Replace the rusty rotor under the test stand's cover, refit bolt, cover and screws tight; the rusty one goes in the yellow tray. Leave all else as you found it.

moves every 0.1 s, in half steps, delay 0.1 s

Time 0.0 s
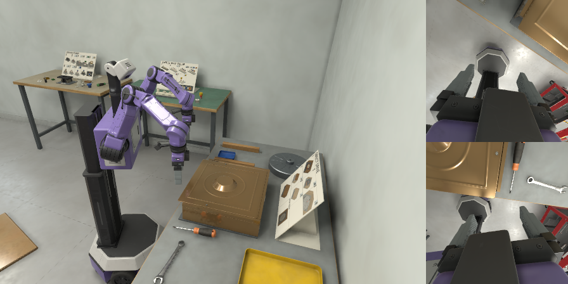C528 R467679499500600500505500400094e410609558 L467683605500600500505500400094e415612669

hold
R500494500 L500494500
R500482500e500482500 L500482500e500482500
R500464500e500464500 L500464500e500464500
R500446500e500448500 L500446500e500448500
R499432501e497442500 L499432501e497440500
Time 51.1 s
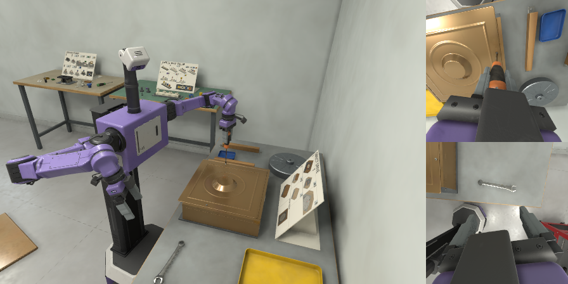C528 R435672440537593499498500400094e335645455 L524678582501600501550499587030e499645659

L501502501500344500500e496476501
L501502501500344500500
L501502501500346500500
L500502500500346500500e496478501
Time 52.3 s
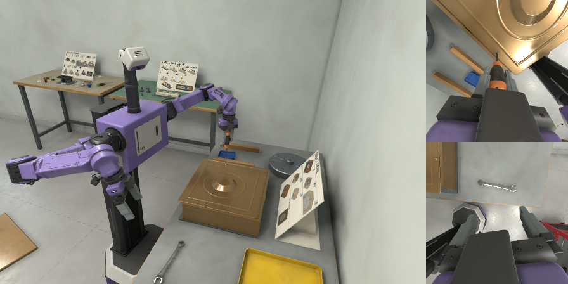C528 R435672440537593499498500400094e335645455 L524678582500600500409500458030e496634661

L500502500500344503500e493478498
L500502500499344501500
L500502500499346501500
L500502500499346501500e490476501
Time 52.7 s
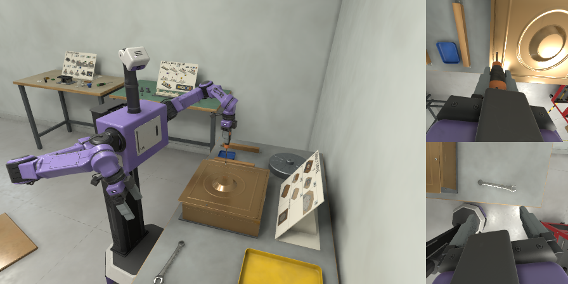C528 R435672440537593499498500400094e336645455 L524678582500600500471500404030e495630661

L500502500499346501500
L500502500499346501500
L500502500499348501500e489472497
L500502500499364501500
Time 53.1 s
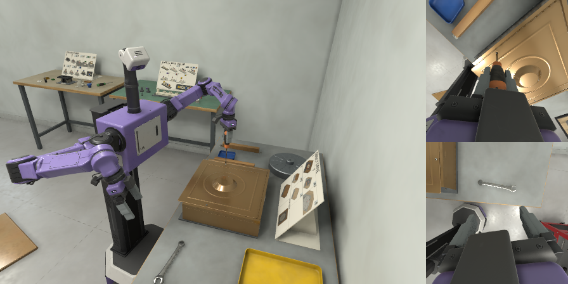C528 R435672440537593499498500400094e336645455 L524678582501600499552499414030e493626661

L500502500499386501500e485464492
L500494500499424501500
L500488500500464500500e485464492
L500486500500512500500e489476494
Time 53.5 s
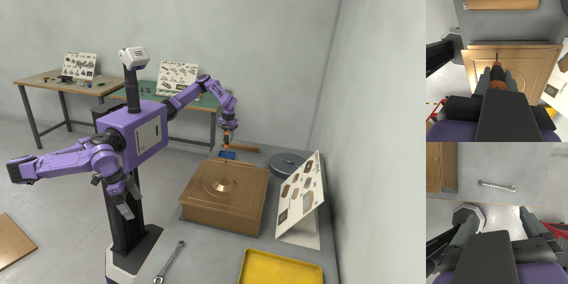C528 R435672440537593499498500400094e336645455 L524678582501600499590499457030e491620660

L499486499500554500500e497492497
L499492499500598500500e507512502
L500496500500628500500e514528503
L501498501501648501500
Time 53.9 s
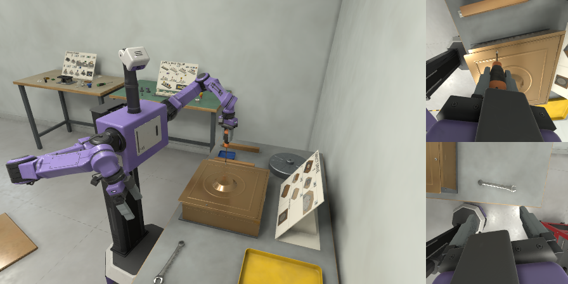C528 R435672440537593499498500400094e336645455 L524676582500600499573499432030e490618660

L501498501500656500500e517536504
L499498501500658500500
L499498501500660500500
L499498501501660499500e514532501
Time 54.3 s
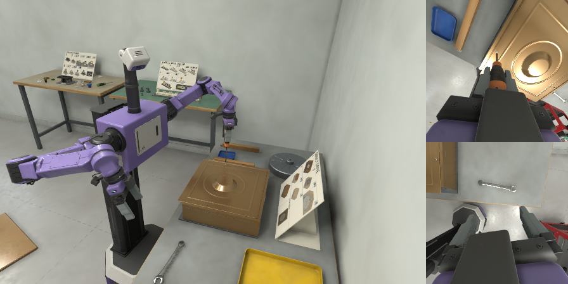C528 R435672440537593499498500400094e335645455 L524676582499600499488499401030e493625661

L500498500501660499500
L501500501501660499500
L501500501500660500500e511528498
L501498501500660500500
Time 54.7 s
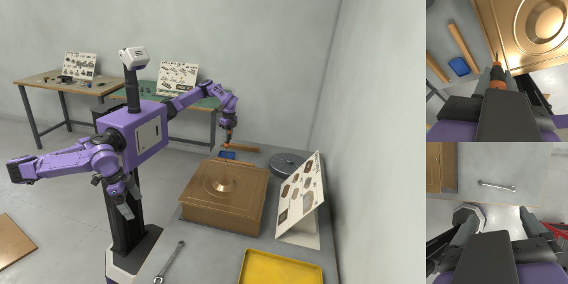C528 R435672440537593499498500400094e335645455 L524676582499600500416499446030e494629660

L500498500500656500500
L500498500501640499500e510522496
L500498500501618499500
L500500500500578500500
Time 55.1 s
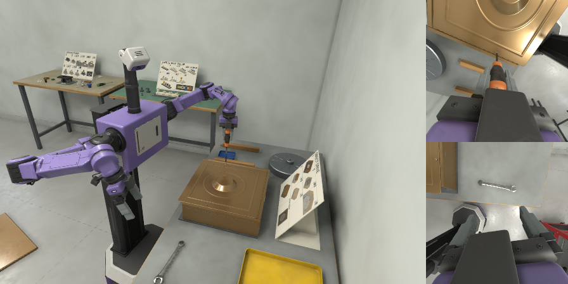C528 R435672440537593499498500400094e336645455 L524675582500600501402499521030e496633660

L500500500500544500500
hold
hold
hold
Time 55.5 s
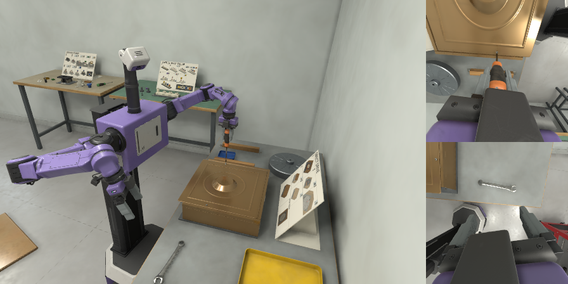C528 R435672440537593499498500400094e336645455 L524675582500600501408499539030e496634660

hold
L500506500
L500512500
L500516500
L500516500500494500500
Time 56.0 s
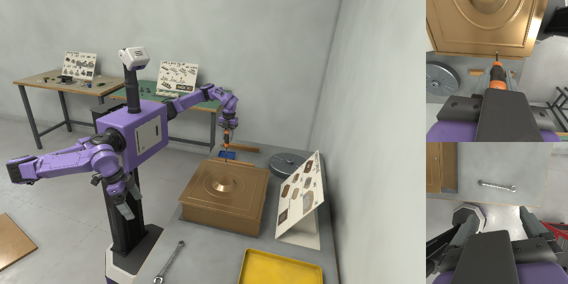C528 R435672440537593499498500400094e336645455 L524677582500600501408499539030e496634660

L500512500500470500500
L500506500500440500500e499498501
L500504500500402500500
L500504500501372501500
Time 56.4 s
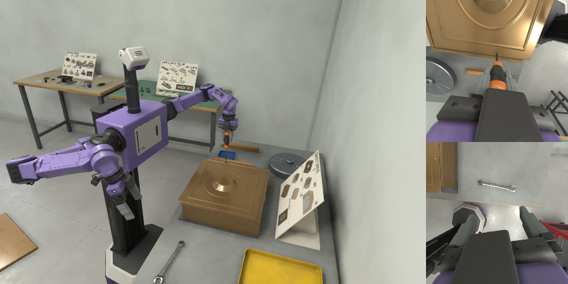C528 R435672440537593499498500400094e336645455 L524678582500600501404499527030e496634660

L500504500499352501500e493480501
L500504500499342501500
L500504500500340500500
L500504500499342501500e490476501
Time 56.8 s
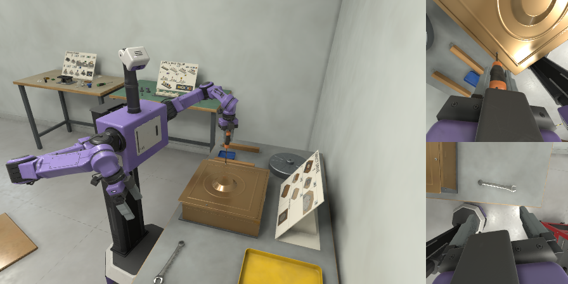C528 R435672440537593499498500400094e335645455 L524678582499600500410499456030e495631661

L500504500500358503500
L500502500499380501500
L500502500499420501500
hold
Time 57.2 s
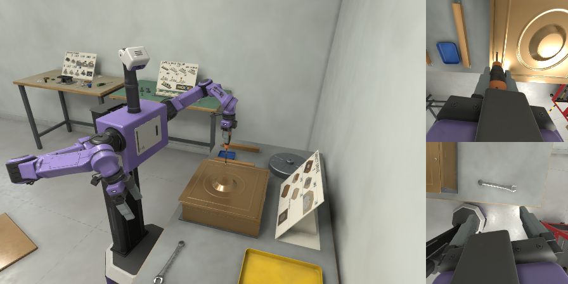C528 R435672440537593499498500400094e335645455 L524678582500600499467499405030e494627661

hold
L500502500501492501500
hold
hold
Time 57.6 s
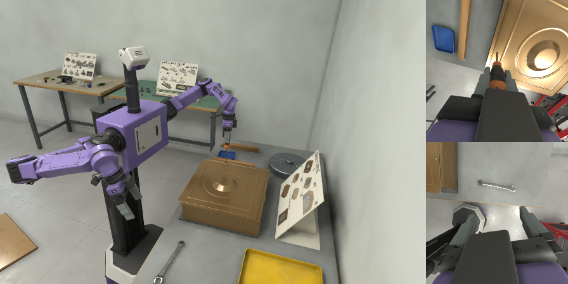C528 R435672440537593499498500400094e335645455 L524678582500600499486499401030e493626661

hold
L499494501
L499484501
L500470500e499496499
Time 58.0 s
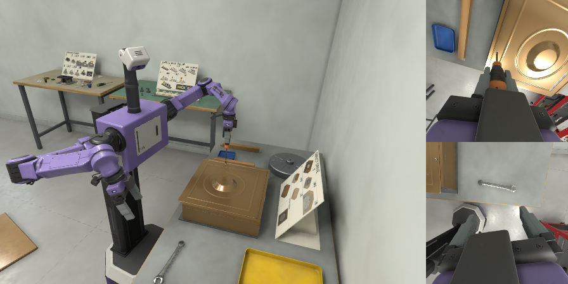C528 R435672440537593499498500400094e335645455 L524678582499600500487499401030e493626660

L499460499500504500500
L498466491500514500500
L494478481500528500500
L490488466500552500500
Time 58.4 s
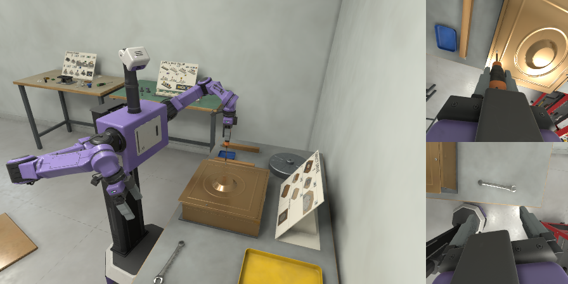C528 R435672440537593499498500400094e336645455 L524673582499600500485499401030e493624660

L484492450500578500500
L480492434500604500500e529498449
L477492421500624500500e535502438
L474494413500638500500e538508429
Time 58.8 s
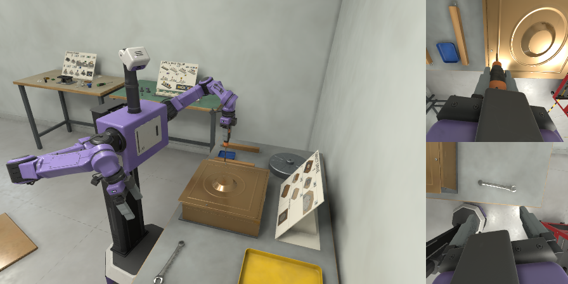C528 R435672440537593499498500400094e336645455 L522671575499600500451500413030e496623655

L474496410499642501500e539512424
L473498408499644501500e536516421
L473498408499644501500e533520418
L473500408499646499500e531526415
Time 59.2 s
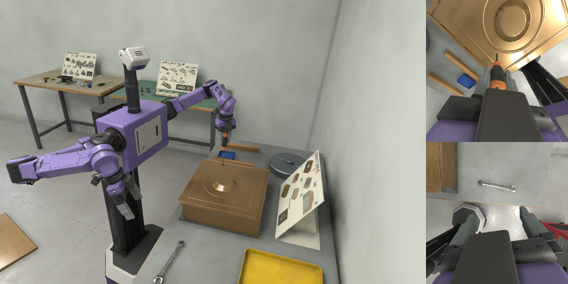C528 R435672440537593499498500400094e336645455 L518670561499600501404499471030e502624643

L473500408499646499500e528530412
L471500410499646499500e525536409
L471500410499646501500e521540407
L473500408499646501500e515544404
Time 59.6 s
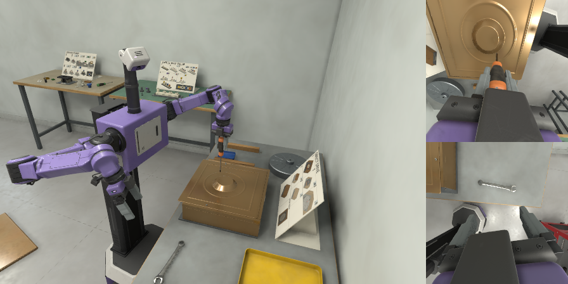C528 R435672440537593499498500400094e336645455 L514670545500600502417499556030e507630625

L473500408499644501500e510548401
L473500408499644499500e503550400
L473500408499644499500e496550398
L473502408499646499500e489552399
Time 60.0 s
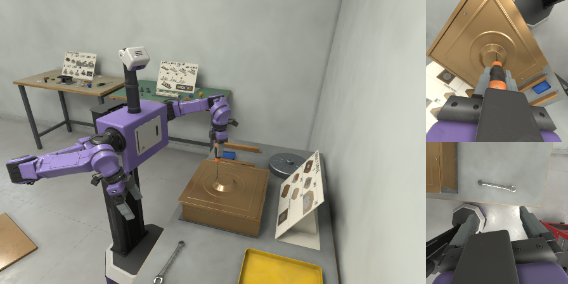C528 R435672440537593499498500400094e336645455 L510670531500600502482498598030e509637609

L474502410499646499500e482538403
L474506410500646500500e474530410
L473510411500644500500e469518409
L473514411499644501500e464520414
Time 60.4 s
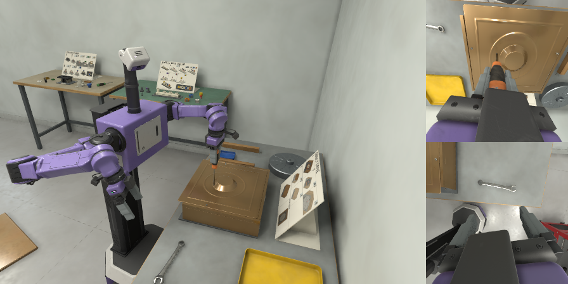C528 R435672440537593499498500400094e336645455 L506671518501600501549499587030e507642597

L474518415497646500500e464520422
L478518425497646500500e463520428
L481518438499644499500e466524442
L488514454499632499500e472518455
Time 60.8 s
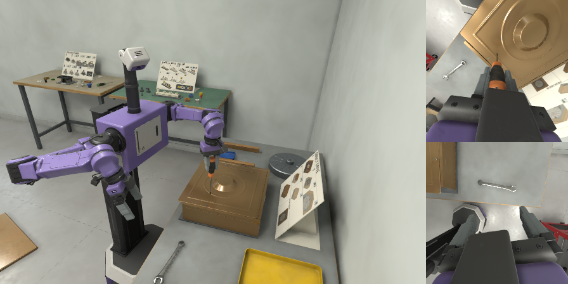C528 R435672439537593499498500400094e336645455 L502673504500600500596500526030e501644584

L491508470499618499500
L495504483499592499500
L498500491499568499500
L499500496500540500500
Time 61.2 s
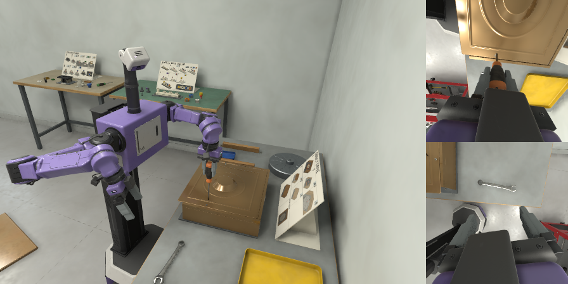C528 R435672439537593499498500400094e336645455 L500675498500600500592499461030e497647578

hold
hold
hold
hold
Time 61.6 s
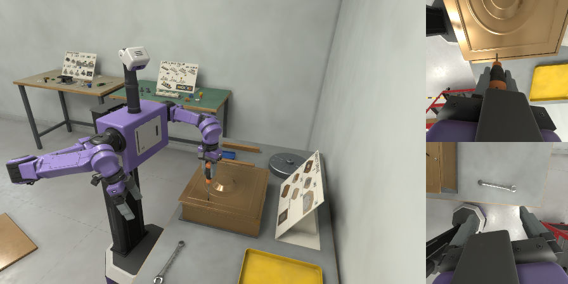C528 R435672440537593499498500400094e336645455 L500675498500600500584500446030e497649577

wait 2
L493506490499484499500
L487512482497472500500
L487514482499472499500
L492512488
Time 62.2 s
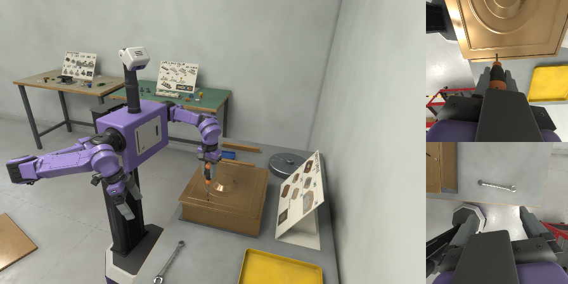C528 R435672440537593499498500400094e335645455 L500676496501600499587499451030e496648576

L496510496
L500512500
L500514500
L500514500499494501500
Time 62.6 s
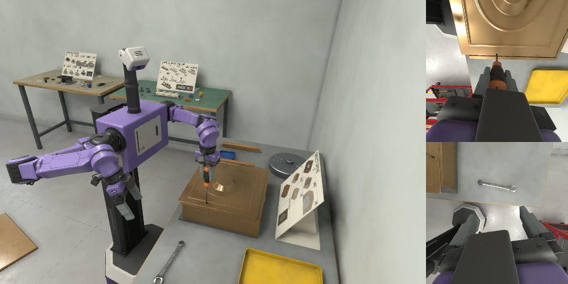C528 R435672439537593499498500400094e335645455 L498678495501600499590499457030e495649575

L500510500499472501500
L500506500500440500500e503494506
L500504500500402500500
L501504499500374500500
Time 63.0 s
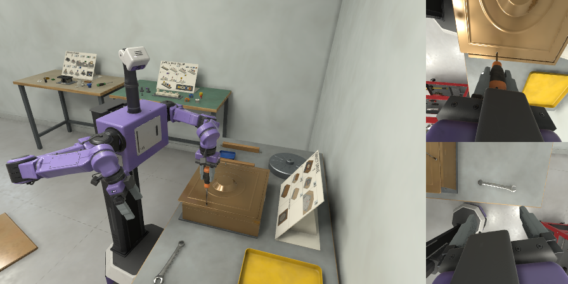C528 R435672440537593499498500400094e335645455 L498679495501600499597499475030e496648576

L501504499499354501500e504458510
L501504499499346501500
L501504499499342501500e498458504
L501504499499342501500
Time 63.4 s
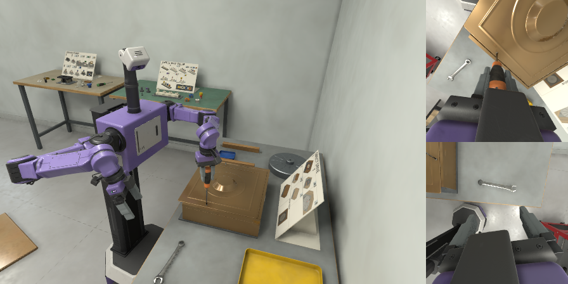C528 R435672440537593499498500400094e336645455 L498679495501600500587499549030e496641578

L501504499500340500500e493456504
L500504500500340500500
L500504500500340500500e490456504
L500504500499340501500
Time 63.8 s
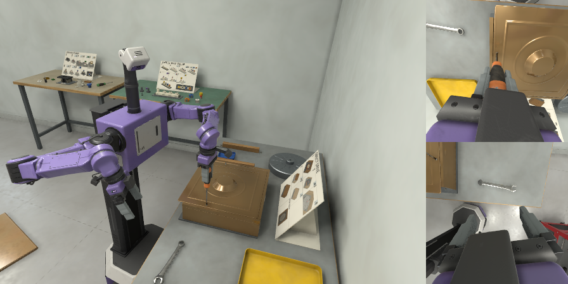C528 R435672440537593499498500400094e336645455 L498679495501600500520499598030e495633578

L500504500500342503500e486458502
L501504499500342503500
L500504497501342501500e479460498
L499504499501340501500
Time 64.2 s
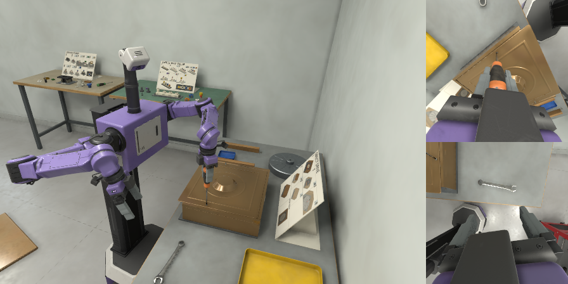C528 R435672440537593499498500400094e336645455 L498679495500600500448500585030e493628579

L499504499500340500500e480462499
L500504500500342500500
L500504500499342501500
L500504500500342503500e473462497
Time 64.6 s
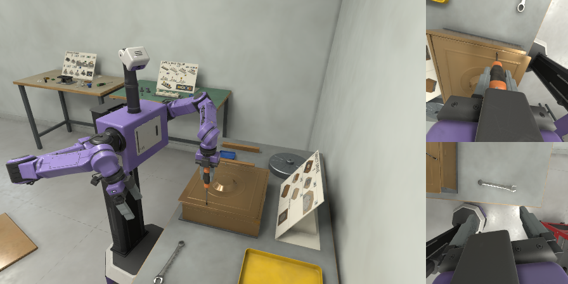C528 R435672440537593499498500400094e336645455 L498679495500600500401500515030e490622578

L499504499500342503500
L499504499501342501500e468466494
L499504499501342501500
L499504499500342500500
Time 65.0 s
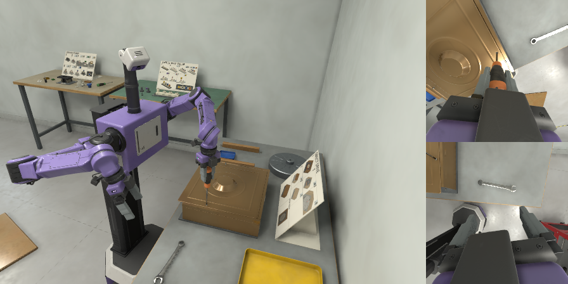C528 R435672440537593499498500400094e336645455 L499679495499600499424499435030e485615578

L499504499500342500500e461470490
L499504499499340501500
L499504499499340501500
L500504500499344501500e465480489
